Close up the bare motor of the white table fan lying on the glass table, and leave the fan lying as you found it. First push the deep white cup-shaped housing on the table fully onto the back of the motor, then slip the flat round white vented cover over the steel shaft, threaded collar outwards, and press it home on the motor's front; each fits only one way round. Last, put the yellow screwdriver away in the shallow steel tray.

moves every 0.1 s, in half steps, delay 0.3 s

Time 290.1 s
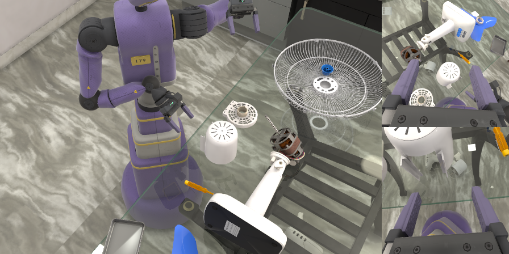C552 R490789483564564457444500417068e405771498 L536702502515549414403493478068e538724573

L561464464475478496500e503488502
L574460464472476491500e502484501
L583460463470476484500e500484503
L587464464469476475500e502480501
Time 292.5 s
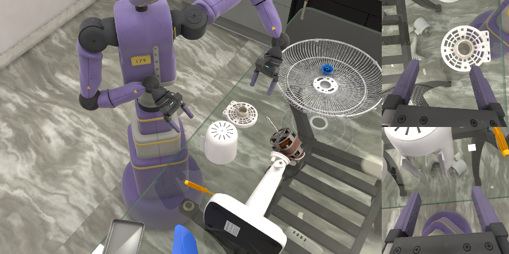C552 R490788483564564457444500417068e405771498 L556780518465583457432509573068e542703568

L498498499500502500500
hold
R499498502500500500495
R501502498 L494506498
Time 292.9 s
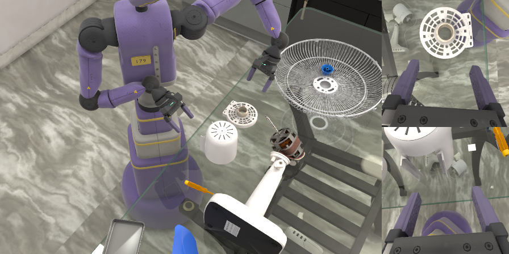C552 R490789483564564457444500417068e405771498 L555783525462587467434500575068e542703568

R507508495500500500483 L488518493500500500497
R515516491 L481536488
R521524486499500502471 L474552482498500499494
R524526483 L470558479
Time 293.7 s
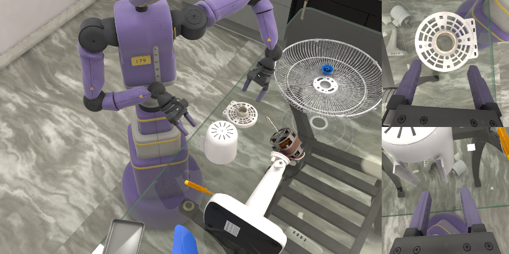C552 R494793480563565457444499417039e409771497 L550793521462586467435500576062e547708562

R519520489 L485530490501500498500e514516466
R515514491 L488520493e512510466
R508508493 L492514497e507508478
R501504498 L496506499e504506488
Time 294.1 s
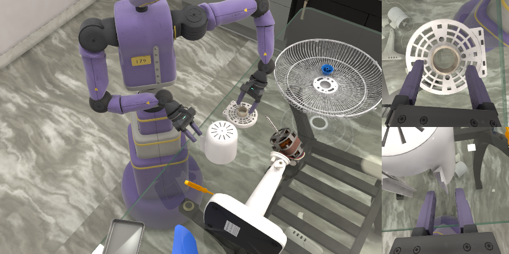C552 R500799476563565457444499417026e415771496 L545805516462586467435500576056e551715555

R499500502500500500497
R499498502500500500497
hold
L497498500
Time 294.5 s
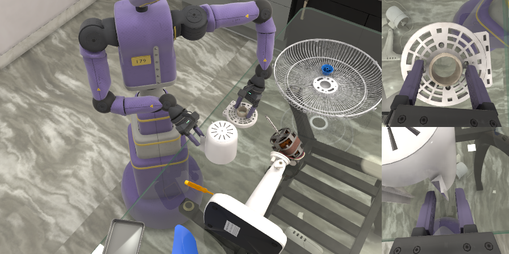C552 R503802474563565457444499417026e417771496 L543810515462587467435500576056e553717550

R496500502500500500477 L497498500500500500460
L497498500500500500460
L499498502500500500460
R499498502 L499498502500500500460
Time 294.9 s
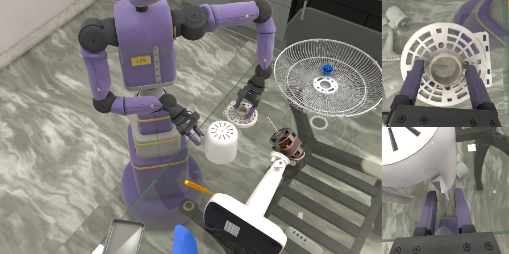C552 R503802474563565457444499417023e417771496 L543810515462587467435500576056e553717550

L496498502500500500490
L496498502500500500490
L499498502500500500490
hold
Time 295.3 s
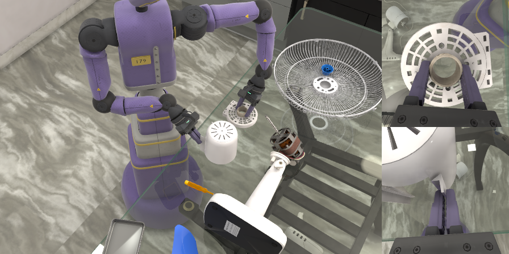C552 R503802474563565457444499417003e417771496 L543810514462587467435500576040e553717550

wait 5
L494496501
hold
L496498502
hold
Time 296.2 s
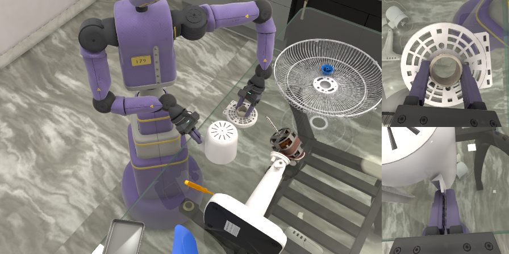C552 R503802474563565457444499417003e417771496 L543810515462587467435500576039e553717550

hold
R496480502
R493460499501500498500
R490444497504502498500
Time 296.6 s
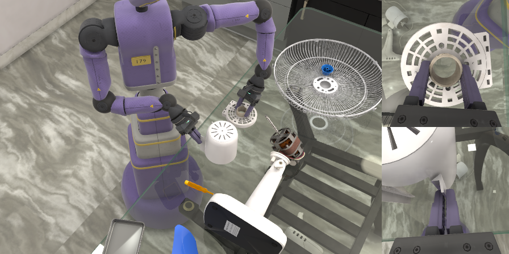C552 R503802474563565457444499417003e417771495 L542810515462587467435500576039e553717550

R484432495508504496500
R477442490518510494500e492494491 L499494502
R473458486525514491500 L497492500
R471468485527516491500 L496484499498496499500
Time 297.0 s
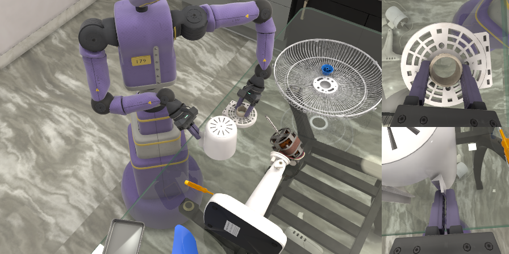C552 R502793473563566458443502418003e416770493 L542810515462587467435500576039e553717550

R470470484530516491500 L494474495498492499500
R470470484530516491500 L489474489500486500500
R470470484529518492500 L484482485500480500500
R471470485529518492500 L482490481500474500500
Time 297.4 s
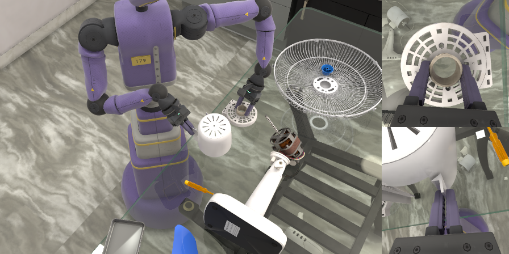C552 R496784470562570465435521427003e413769491 L542807514463587466433501574039e552715552

R471470485530516491500 L480494477499472502500
R470470484530516491500 L480494477499472502500
R470470484530516491500 L480494477498472499500
R471470485530516491500e499498494 L480496480500472500500
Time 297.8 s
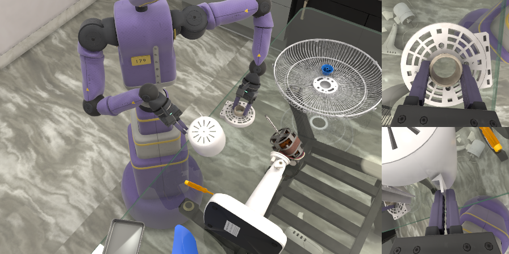C552 R490778467562573472429538440003e411767489 L540804511468587462423500564039e552712553

R471470485529518492500 L480496480500472500500
R471470485529518492500 L480496477498472499500
R471472485530516491500 L480496477498472499500
R476476489530516491500 L480496480500472500500
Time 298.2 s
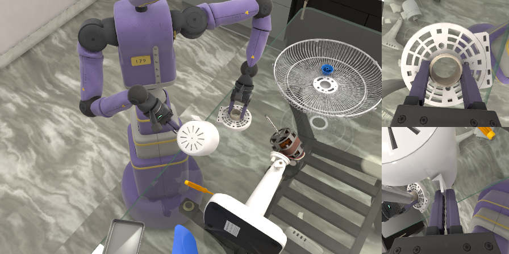C552 R483771462565574483426557464003e408766487 L535803505478587455410500544039e552712551

R482482491529518492500 L482496481500472500500
R485486490529516492500 L480498480500472500500
R487488490530516491500 L480496480500472500500
R486488492530518491500 L482496478498472499500
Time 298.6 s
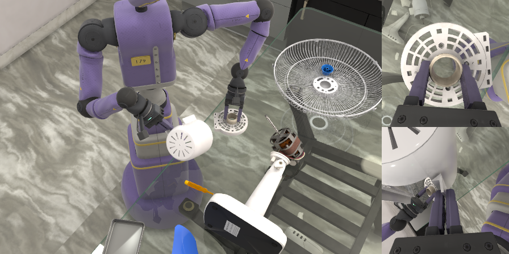C552 R478766459568573492427567488003e407765486 L531803499489587451403500523039e553714547

R488488493529516492500e510502503 L483498476498472499500
R488488493527516491500e512502501 L482500471500472500500
R488488493530516491500 L484500465500472500500
R486488492530516491500 L484502462498472499500
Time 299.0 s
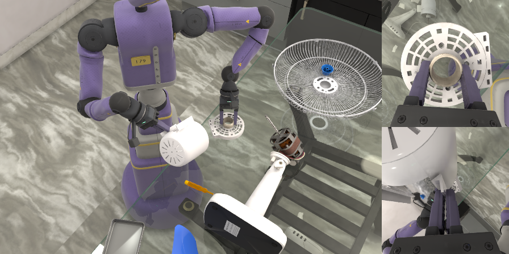C552 R475763457572570500431571514003e408765485 L528802494500587450400500501039e554718543

R486486492529516492500 L485502460498472499500
R488486493529516492500 L485502460500470500500
R488486493530516491500 L485502460500470500500
R486488492530518491500 L487502462498472499500
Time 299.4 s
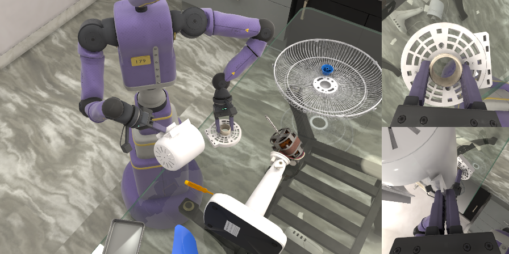C552 R473761454576564507439569539003e409765486 L525803486511586451402500479039e554725535

R486488492529518492500e487496494 L487502462498472499500e484526446
R486488492529516492500e485494493 L485502460500472500500
R487486490529516489500 L485500460500472500500
R487486490529516489500 L485502460500472500500
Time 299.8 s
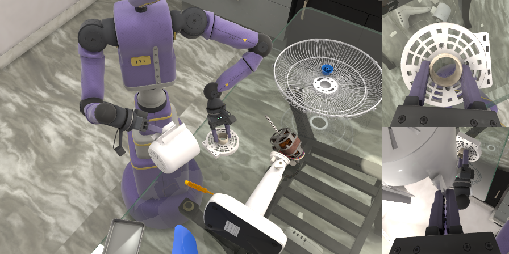C552 R470758452581557511450560562003e409765485 L522804477522587455410500457039e552733525

R486486492529516492500 L486502463498474499500
R486488492529516492500 L488504470498478499500
R489488491530516491500 L489508479500484500500
R489486491530516491500 L491512488500490500500
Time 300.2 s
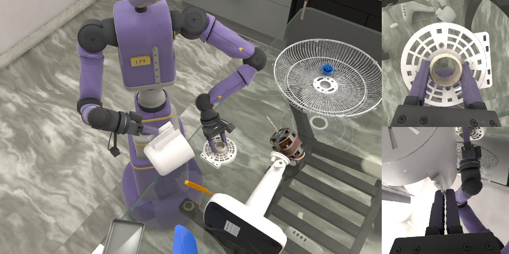C552 R468755450586549513462546580003e407765485 L519805467531587461421500439039e548738514

R489488491527516491500 L497512498
R489490494521512493500 L500510500
R494492498512508497500 L499506502
R497496500506504499500
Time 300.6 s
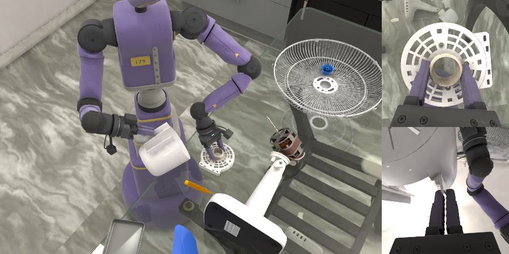C552 R465753447591541512475527593003e407765485 L518808463535587465428501430039e543742508

hold
hold
hold
hold
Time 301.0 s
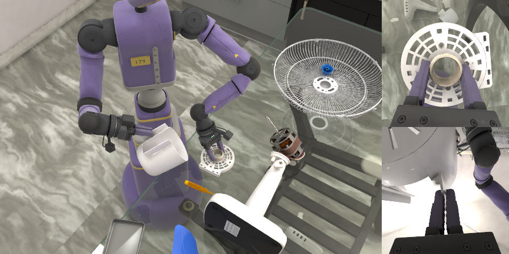C552 R464752446592538511481520596003e407765486 L518809463535587464428501430039e542743508

L500498503
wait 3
L499500502
L499502502
L499502502
L500502503
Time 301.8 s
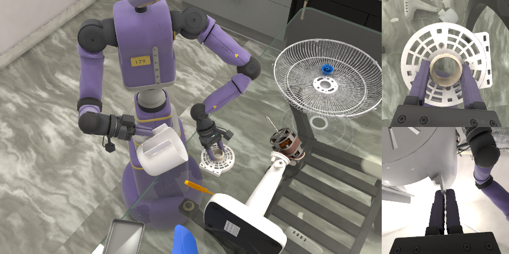C552 R464752446592538511481520596003e407765486 L518809463535587464428500430039e543743508

R498500503
hold
hold
hold
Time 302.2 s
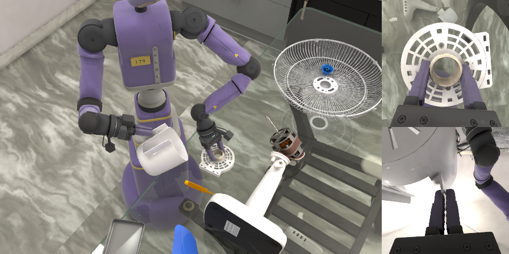C552 R464752446592538511481520596003e407765486 L518810463534587464428500430039e543743508

L499500502
L499498502500500497510
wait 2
L500498503500500500500
L500496503
L499482504
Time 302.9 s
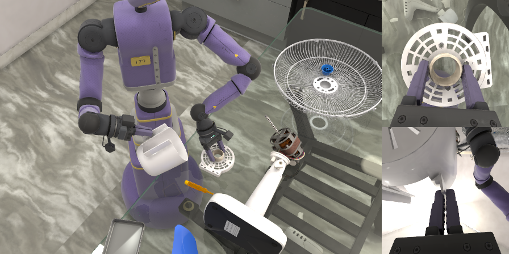C552 R464752446592538511481520596003e407766486 L518809463535586464428500430049e543743508

L496464505
L499452502496504502500
L501448496493512505500
L501458488488520509500
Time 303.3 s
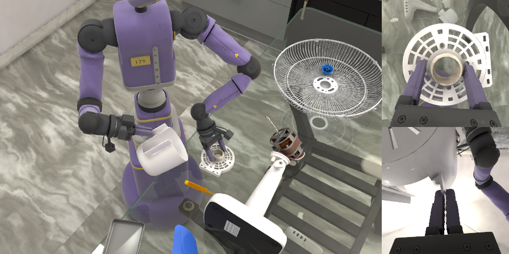C552 R464752446592538511481520596003e407766486 L518808463535587464428500430049e543742508

L500474480486524512500
L503482477483528512500
R499498502 L503482477482528514500
L502480478482528514500
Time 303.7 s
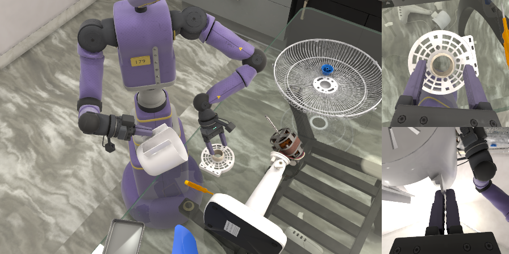C552 R464752446592538511481520596003e407766486 L518799462530586459424496435049e548736512

L500480480483528512500
L500482480483528512500
L500482480482530514500
L500480480482530514500
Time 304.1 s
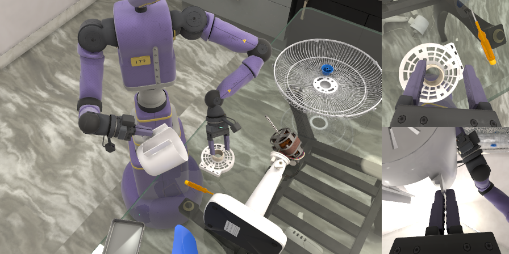C552 R464752446592538511481520596003e407766486 L519794456509581442413479456049e551731519

L500478480482528514500
L498478480483528512500
L492478481483528512497
L483472479482528514500
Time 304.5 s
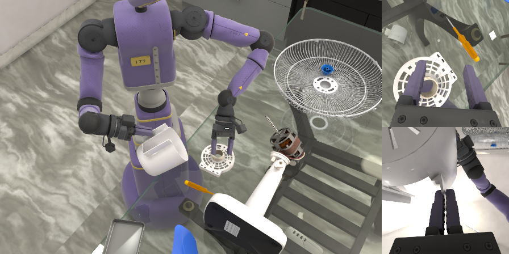C552 R464752446592538511481520596003e407766486 L519790452487572432408466481049e553728524

L475468477482528514500
L467466477482528514497
L465464477483528512494
L466464478483528512500
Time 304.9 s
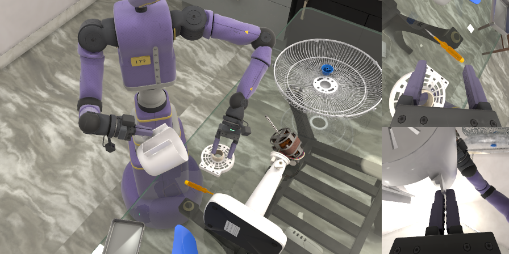C552 R464752446592538511481520596003e407766486 L518785447465560428411456506046e554725524

L466466478483528512497
L465466480483528512500
L466464481482528514497
L466464481482528514500
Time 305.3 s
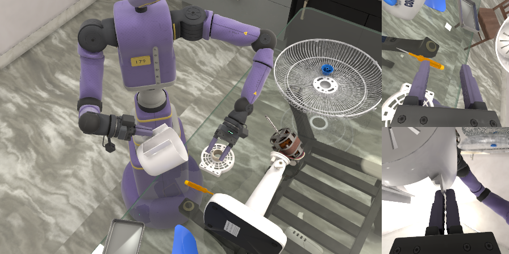C552 R464752446592538511481520596003e407766486 L512778442447548430418451528040e553722517

L466464481483528512497
L466464481483526512500
L468466482483526512500
L476474489487520510500
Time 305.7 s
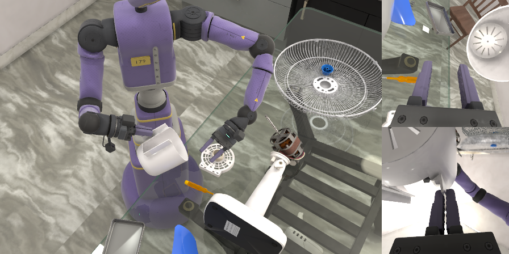C552 R464752446592538511481520596003e407766486 L504770436426531440434448554034e550722509

L484482495492512507500
L491490498496506502500
hold
hold
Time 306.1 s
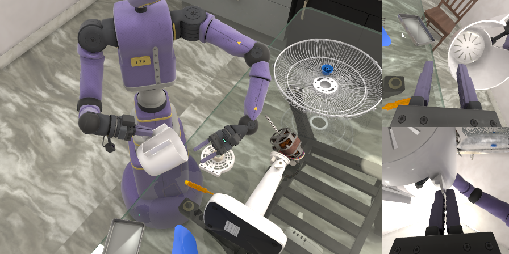C552 R464752446592538511481520596003e407766486 L498763432414518452450451571031e546723501

L493500499500500500497
L482502496
L471504492
L461508487500500500495
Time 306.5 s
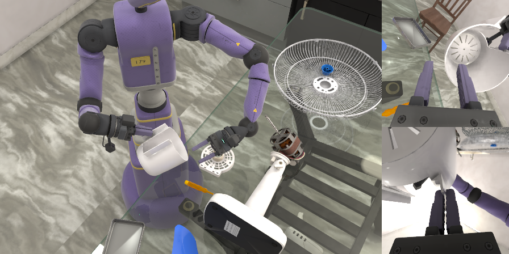C552 R464752446592538511481520596003e407766486 L498762431413516454453452573031e546723500

L460508486
L461508487
L471506492
L481502495
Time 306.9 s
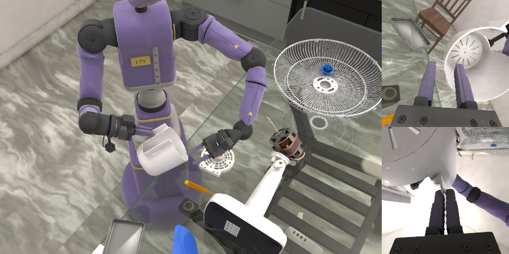C552 R464752446592538511481520596003e407766486 L492764429412516455453451574024e543725497

hold
L496498502
L498498503500500500476
hold
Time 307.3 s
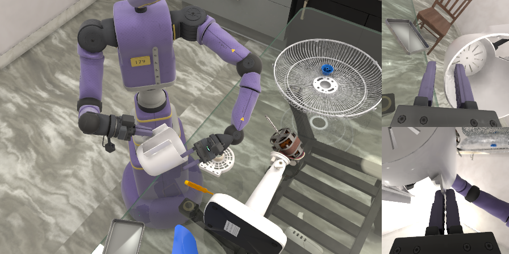C552 R464752446592538511481520596003e407766486 L486765426412516455453451574024e540727494

hold
hold
hold
L500498500500498500500
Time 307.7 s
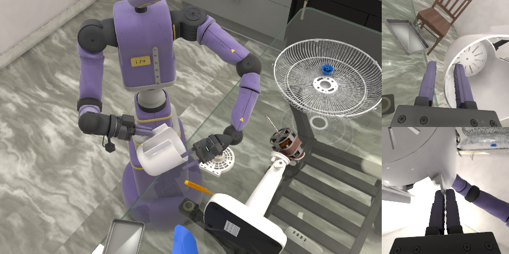C552 R464752446592538511481520596003e407766486 L486765426412516455453451574023e540727494

hold
hold
R498498503
hold
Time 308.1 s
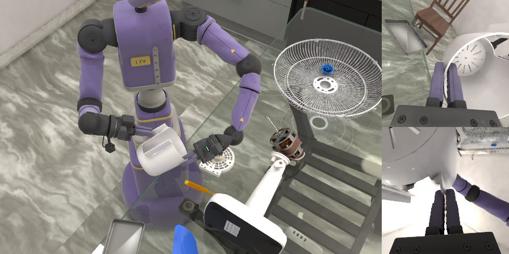C552 R464752446592537511481520596003e407766486 L485765427412515456454452575005e540727494

hold
L500500500
R499500504500500500525
hold
hold
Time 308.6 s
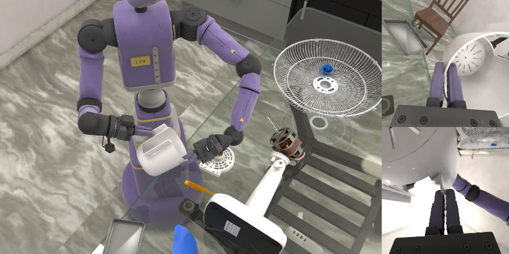C552 R464752446592537511481520596003e407765486 L485765427411515456455452575005e540727494

hold
R492496501
R476490501
R460484499497500500500
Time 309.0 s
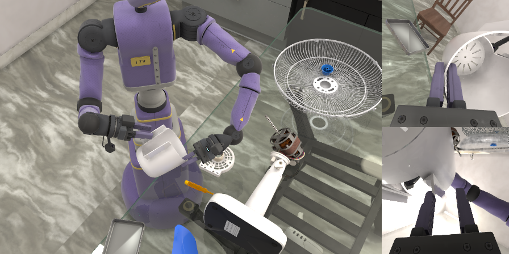C552 R464752446592537511481520596028e407766486 L486766426412516454453451573004e540727494

R444482497493496502500e453478486
R439486493487494507500e447474483 L499498504503496500500
R451498492479490511500e456474485 L504498508507492498500
R468510492473488515500e464474487 L513496513511486496500
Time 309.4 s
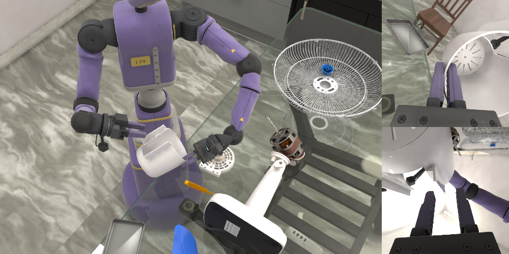C552 R458749445592538511480521596028e404765485 L486766426412516454453451574004e540727494

R475514493469486516500e473478489 L520496520514480496500
R475514493469486516500 L521498525518476494500
R473514492469488516500 L523498523518476494500
R475516490469488516500e475480496 L523496523518476494500
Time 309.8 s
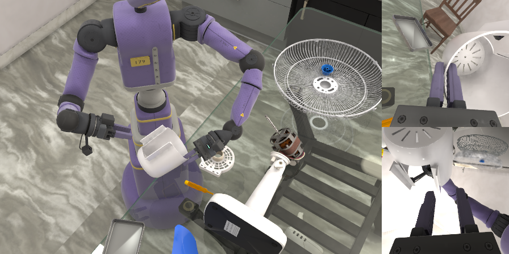C552 R448750443587548510470535589028e393759483 L487765428417521448445448566004e543726497

R475516490469486516500e471476495 L521496525518476494500
R472514491469486516500 L521498525518476494500
R472512491469488516500 L521498525519474495500
R473512492469488516500 L521498525519474495500
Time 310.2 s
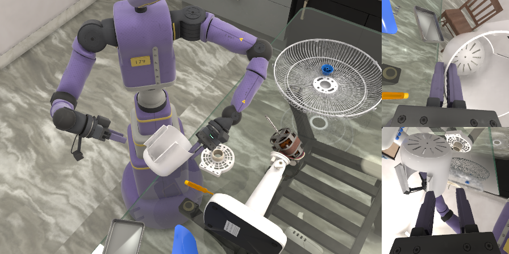C552 R443753441580559506458549577028e388756482 L492765432428532438433444549004e549722505

R475514490468488518500 L521498525519476492500
R477514490469486516500 L521498525519476492500
R483512492469486516500 L521498525518476494500
R489510494469488516500 L521498525518476494500
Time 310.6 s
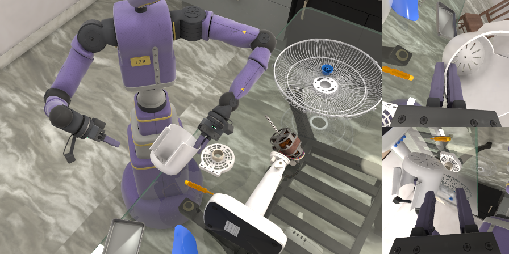C552 R437757438571571498443560556028e384753483 L498765438445547430422442523004e552719513

R494508495469488516500 L523498526518476494500
R498508496469486516500 L522500527518476494500
R500508497469486516500 L522504527518474494500
R498508496469488516500 L521508529519474492500
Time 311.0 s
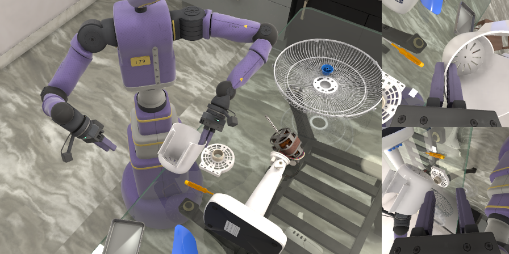C552 R433760435562577487430562535028e381752484 L503765443462559429416445499004e554716517

R497508495469488516500 L521512532519476492500
R499506494469486516500 L521512532518476494500
R501506496470486515500 L521512532518474494500
R499506494470488515500 L522514533518474494500
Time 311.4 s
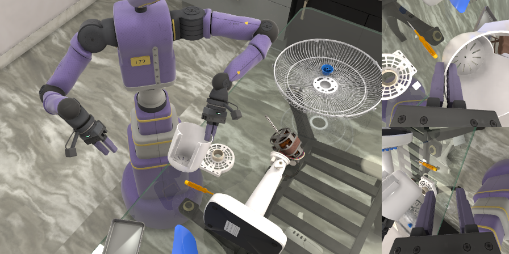C552 R433762434555580475421559515028e379752486 L508766448477570432416451478004e554715520

R498506496469488516500 L522514533519476492500
R500506497469486516500 L520512533519476492500
R499506494469486516500e500508513 L520512533519474495500
R499506494469486516500 L520512533519474495500
